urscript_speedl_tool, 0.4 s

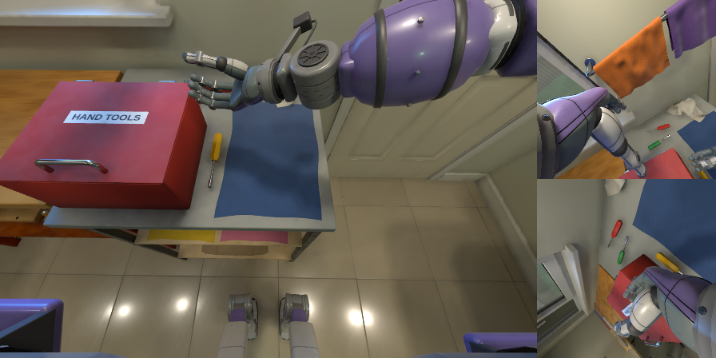R -133 234 345, -96 -26 12, -20 91 35, 47, tips 15 16 125, 21 78 125, 4 78 125, -12 79 122. L -215 -70 398, 0 100 0, 0 0 -100, 96, tips 15 12 123, 21 -106 124, 4 -106 125, -13 -107 122. Base. Head 0 62. Camera 1316, 0 88 47, 100 0 0

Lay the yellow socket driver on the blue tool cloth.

speedl(in_tool([0.069, 0.145, -0.106, -0.31, 1.78, 1.73]), a=5) # right
rq_move(129) # right
set_thumb([0.000, 0.000, 0.000]) # right
set_index([0.000, 0.000, 0.000]) # right
set_middle([0.000, 0.000, 0.000]) # right
set_ring([0.000, 0.000, 0.000]) # right
speedl(in_tool([0.000, 0.000, 0.000, 0.00, 0.00, 0.00]), a=5) # left
rq_move(0) # left
set_thumb([0.000, 0.000, 0.000]) # left
set_index([0.000, 0.000, 0.000]) # left
set_middle([0.000, 0.000, 0.000]) # left
set_ring([0.000, 0.000, 0.000]) # left
set_base([0.000, 0.000, 0.000])
set_head([0.00, 0.00])
